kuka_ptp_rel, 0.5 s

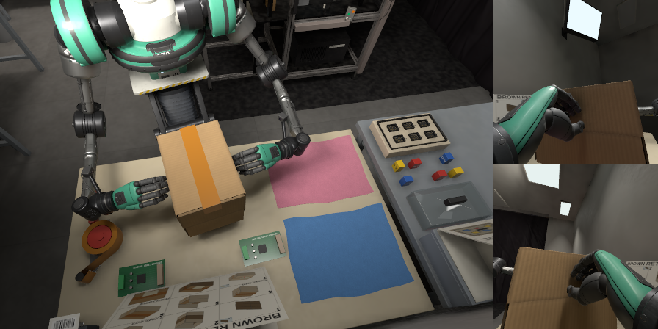R joints 21 17 0 80 117 -85 -53, 467 -113 994, -19 91 -36, 46 40 79, 18, tips 15 31 125, 21 63 126, 4 64 126, -12 64 122, -28 66 109. L joints 24 33 -19 79 137 -74 -62, 467 113 988, -20 -91 -36, -46 41 -79, 18, tips 15 -31 124, 21 -62 125, 4 -64 125, -12 -64 122, -27 -66 109. Torso joints 298. Base. Camera 897 -11 1711, -48 18 -86, 34 94 0

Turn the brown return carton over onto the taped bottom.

R: PTP_REL {A1 -0.01, A2 -0.02, A3 -0.03, A4 0.07, A5 -0.05, A6 0.06, A7 0.03}
R: GRIP(24.9)
R: SET_middle({middle_x 0.3, middle_y -0.4, middle_z -1.0})
L: PTP_REL {A1 -0.01, A2 0.02, A3 0.03, A4 -0.05, A5 0.04, A6 -0.07, A7 -0.03}
L: GRIP(25.1)
L: SET_index({index_x -1.0, index_y -1.3, index_z 0.3})
SET_base({forward -0.6, left 17.4, turn_left -2.17})
